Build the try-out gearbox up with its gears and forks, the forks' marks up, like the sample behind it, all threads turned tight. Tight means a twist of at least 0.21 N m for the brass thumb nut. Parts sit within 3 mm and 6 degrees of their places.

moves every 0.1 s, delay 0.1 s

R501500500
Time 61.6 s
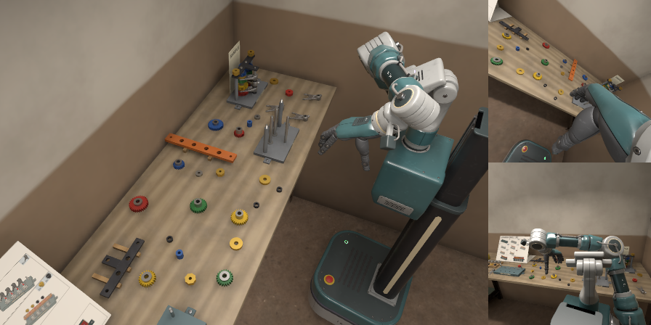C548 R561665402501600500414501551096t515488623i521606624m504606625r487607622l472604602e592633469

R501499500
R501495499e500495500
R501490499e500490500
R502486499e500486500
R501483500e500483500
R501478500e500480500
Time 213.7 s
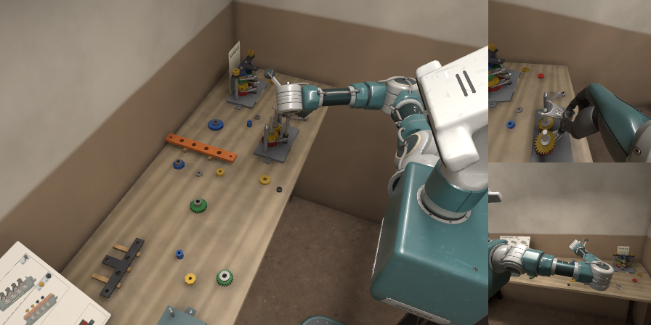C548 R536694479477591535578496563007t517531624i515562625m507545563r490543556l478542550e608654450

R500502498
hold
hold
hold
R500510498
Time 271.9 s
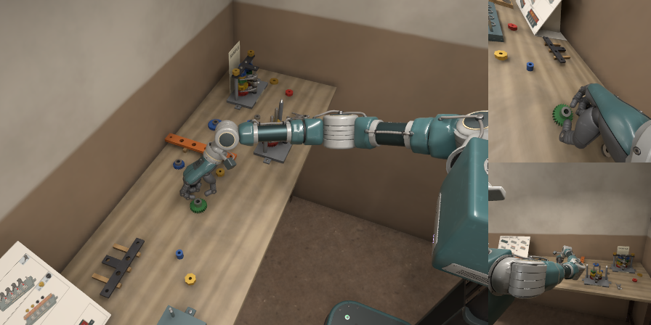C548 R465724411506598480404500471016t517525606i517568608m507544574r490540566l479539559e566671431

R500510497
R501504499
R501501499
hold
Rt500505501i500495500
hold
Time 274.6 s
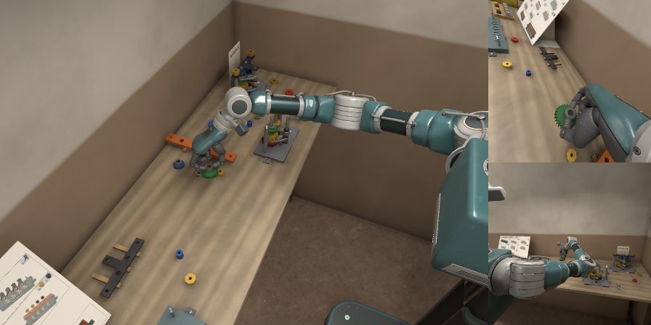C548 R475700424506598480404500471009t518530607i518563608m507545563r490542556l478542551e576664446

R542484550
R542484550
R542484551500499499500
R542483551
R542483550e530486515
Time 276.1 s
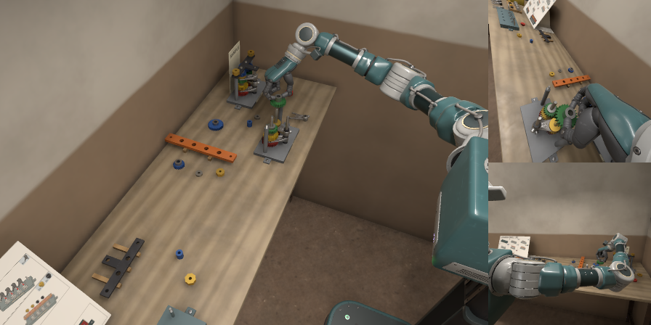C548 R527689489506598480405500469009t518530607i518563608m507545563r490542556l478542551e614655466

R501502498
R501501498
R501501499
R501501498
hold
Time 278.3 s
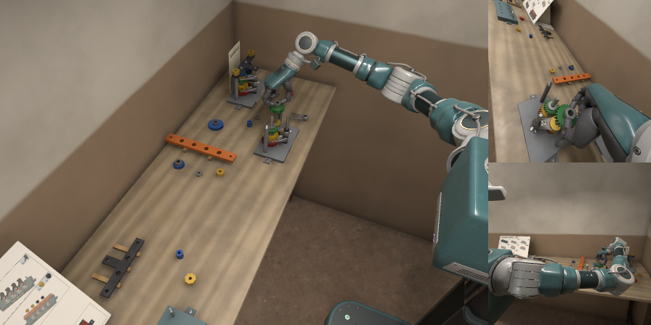C548 R526695489504598483405498469009t517530607i518563608m507545563r490543556l478542551e616657466

hold
hold
hold
hold
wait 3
R501506498
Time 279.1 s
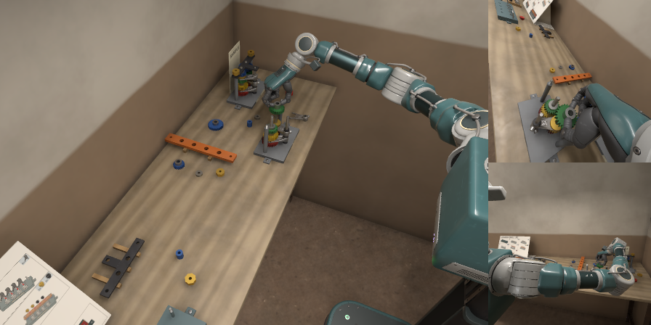C548 R526696489504598483405498469009t517530607i518563608m507545563r490543556l478542551e616658466

R500514498e498503499
R500521498499500500500e497505498
R500522499
R501519498
R501514498
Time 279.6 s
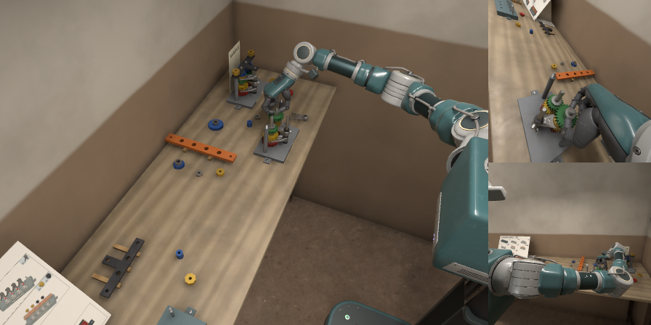C548 R526705489504598482405498469009t517530607i518563608m507545563r490543556l478542551e616660465

R501509498
R501507498t500508496i502490495
R501504498t500503499i501496499
Rt500499500i500501500
Rt500498500
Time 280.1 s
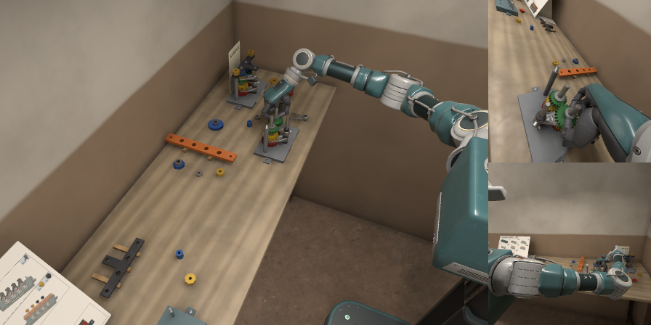C548 R526710489504598482405498469010t517530607i518563609m507545563r490543556l478542551e615662465

Rt500497500i500502499
R500499499t500497500i500502500
Rt499497500i499504500
Rm500499504r500499502l500499501
Rt500500499m500498507r500498506l501498505
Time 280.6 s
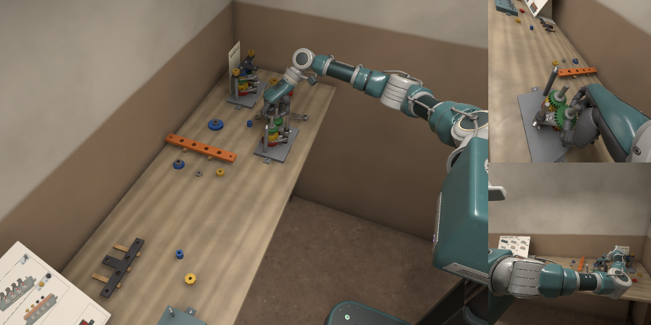C548 R526710489504598482405498469016t517525607i517568608m507545563r490543556l478542551e615662464

Ri500500499m500498507r500499504l500499503
Rm500500506r500497504l501499505
Rm500501505r500498504l501499504
hold
Rl500500501
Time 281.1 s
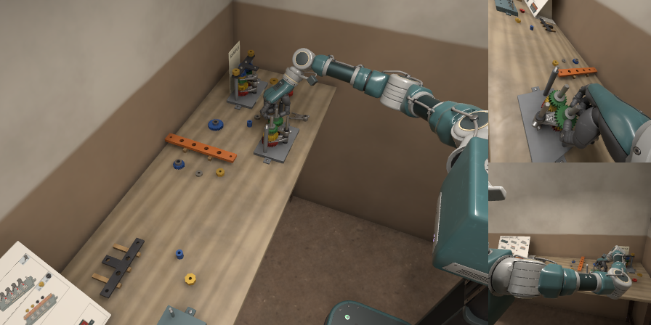C548 R526710489504598482405498469015t517525606i517568608m507544573r490539563l479539558e615662464

Rt501498505i499504506r500501501
Rt501488514i498515515r500501501
Rt502475517i498528516r500501501
Rt499469511i498531508r500500501l500500501
Rt497471506i501519501r500500501
Rt497483499i501508499
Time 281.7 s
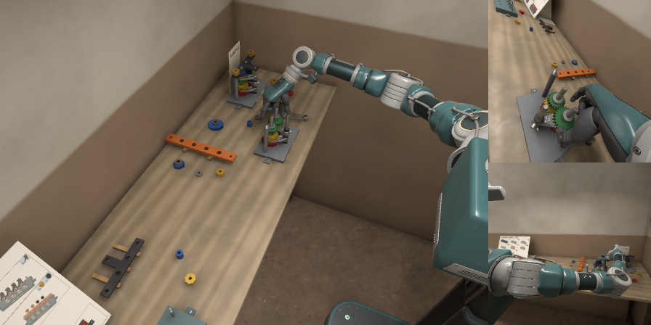C548 R526709489504598482405498469051t518505624i514597625m507544574r490540565l478539558e615662465

hold
hold
R501485498t499506501i500498501
R501471498t500512501i500492501
R501457498t500516501i500489501
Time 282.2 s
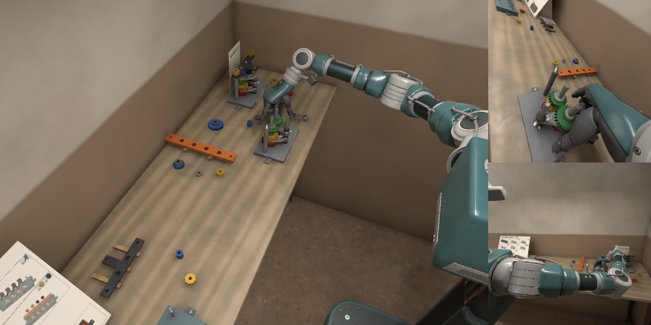C548 R526708489504598482405498469070t515490623i515605624m507544574r490540566l478539559e615661465

R501450498t500513500i500488500
R502445499500502500500t500512500i500487500
R504446499500505500500t500514500i500486500
R508452502500513500500t500515500i500486500e513481506
R512461504500520500500t500511500i500487500
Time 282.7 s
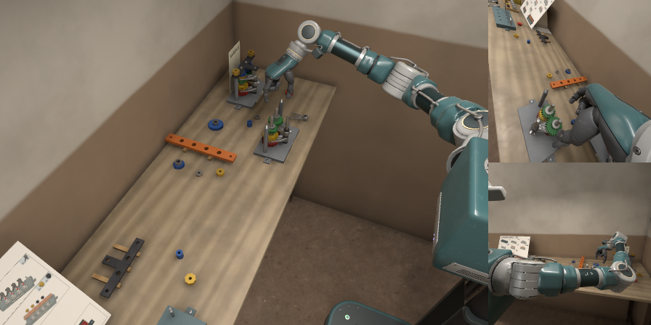C548 R527683489503598482404498472037t515512624i515584625m507544574r490540566l478539559e616653467

R515480505499525500500t500500499i500498500
R516500506499528500500t501507499i501492499m500500498r500500498l501500499
R516515507500530500500t500501500i500497500m499500500r500500501l501500500
R515520506500530500500t500502501r500500501
R515522505500530500500t500503500i500496500m500500501r500500501
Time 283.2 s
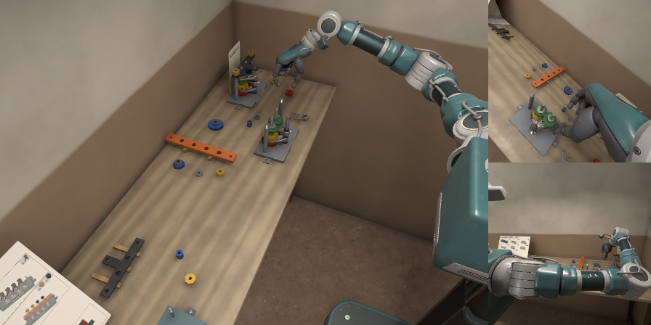C548 R533676493496598483401499517018t516524624i516571625m506544573r490540565l479539559e633647469

R516523506500531500500t501513497i501487497m500500498r500500497l500500498
R516522506499531500500t500502500i500499500m500500501r500500499l500500501
R516522506499530500500t499496501i499504501r500500501
R515522506500530500500l500500501
R515523506500531500500
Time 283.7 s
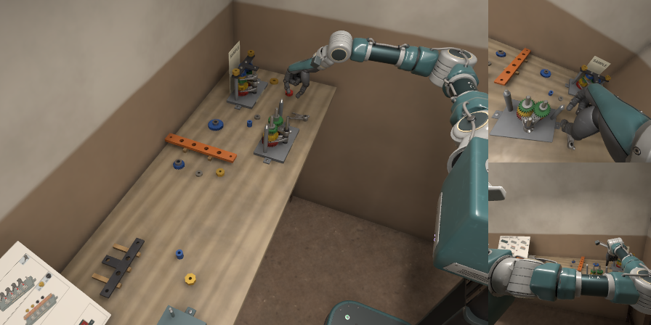C548 R541688497488598487425499566013t515527624i516568625m506544574r490540565l479539559e647643467

R515523506499531500500t500498500
R515523506499531500500
R516523506500531500500
R515522506500531500500
R515522505499531500500
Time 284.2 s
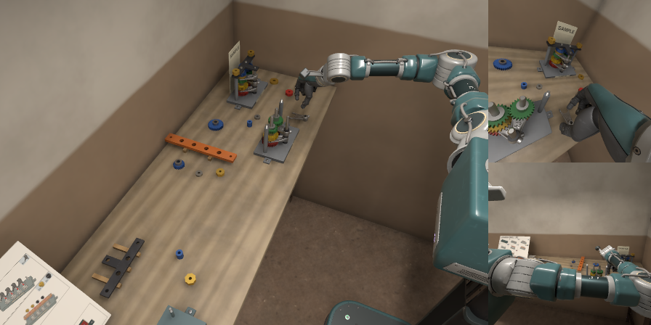C548 R549700502483598495471499596018t515523624i515570625m506544575r490540566l479539559e647644467

R515522506499530500500
R514522506500529500500e485515500
R513521505500528499500e484514500
R512517504500524499500e485515499
R510514503500519500500e488512499
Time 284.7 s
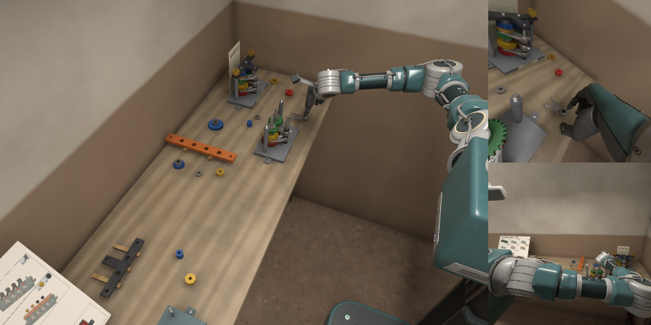C548 R557712506483598504524500597018t515523624i515570625m506544575r490540566l479539559e641652467

R507509502500513500500e492509499
R504505501500508500500
R502503500
R501502499500501500500
hold
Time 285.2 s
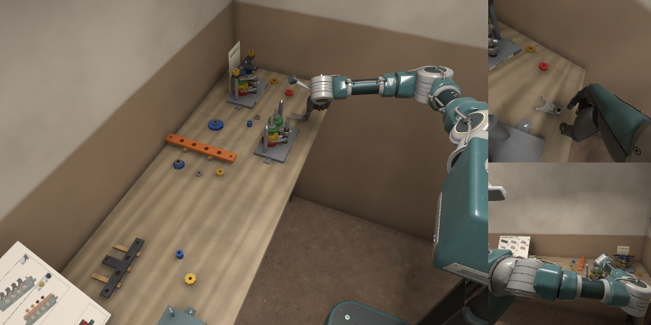C548 R560717507485599508545500589018t515523624i515570625m506544575r490540566l479539559e637656466

hold
hold
R497505507
R494511515
R494518514
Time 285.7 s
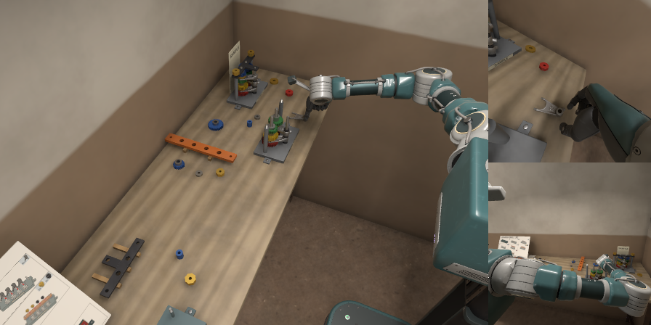C548 R559719509485599508545500589018t515523624i515570625m506544575r490540566l479539559e636657466

R497520508
R499517502
R500511500
R501505499
hold
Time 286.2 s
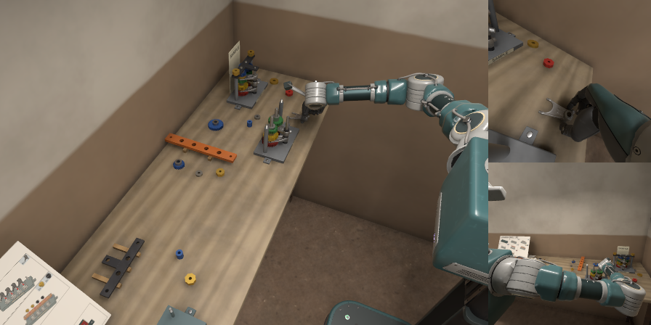C548 R557727513485599507545500589018t515523624i515570625m506544575r490540566l479539559e633662465

hold
Rt500503500i500498500
Rt500505500i500496500
Rt500505500i500495500
Rt500505500i500495500
Rt500504500i500495500
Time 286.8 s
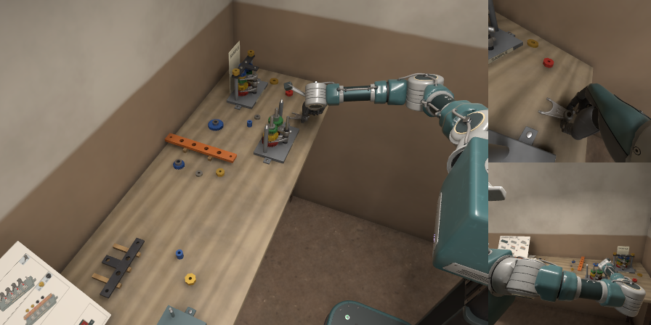C548 R558728513485599508545500589012t515528624i515566625m506544574r490540566l479539559e633662465

Rt500504500i500495500
Rt500501500i500498500
Rt501505498i501494498m500500499r500500499
Rt501511496i502489496m500500497r500500497l500500497
Rt501515495i502486495l501500497
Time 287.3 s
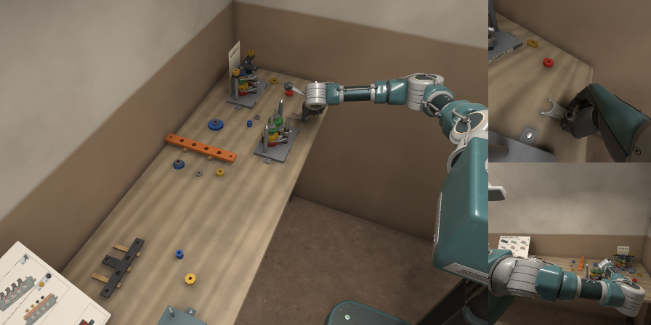C548 R558728513485599508545500589008t515530624i516563625m506544574r490540566l479539559e633662465

R500499498t501512497i501490497m500500497r500500497
Rt500506499i500495499m500500497r500500497l501501498
Rm500500497l500500498
Rm500500497r500500497l500500498
Ri501494498m500500497r500500497l500500498
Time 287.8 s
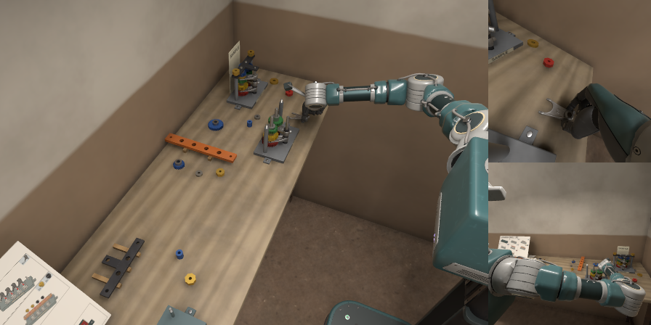C548 R557728513485599508545500589008t515530624i515563625m506544569r490540561l479540555e633662465

R501497499
R501486499m500500497r500501498l500501498
R501472499
R501458498
R500450498t501507498i501493498r500502499
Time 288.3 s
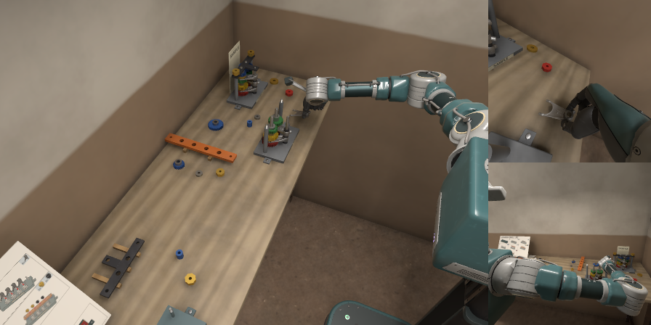C548 R558720513485599508545500589008t515530624i515563625m506544565r490541558l478541552e634660466

R501446499500501500500t501509498i501492498m500501499l500501499
R500446498500500501500t502511497i502490497m500501498e502483504
R497449493501498501500t502512497i502489497r499501499e501482504
R492455484501494502500t502513496i502487496e501486503
R482472468502487505500t502514495i502485495
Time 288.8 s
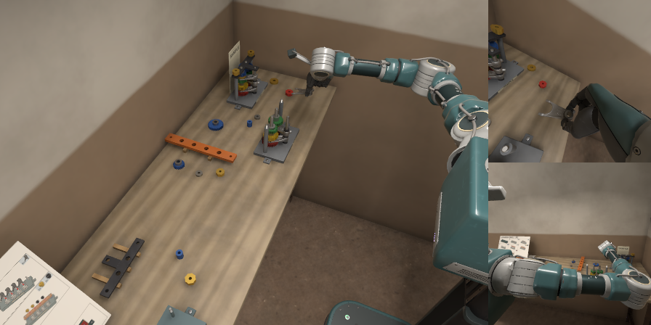C548 R556693511483598508543500590008t515531624i516563625m506545563r490543557l478542551e635651468

R472488453503481509500
R468497446503478510500t501514496
R469499448502478510500
R474500456501481509500
R479499466500485507500
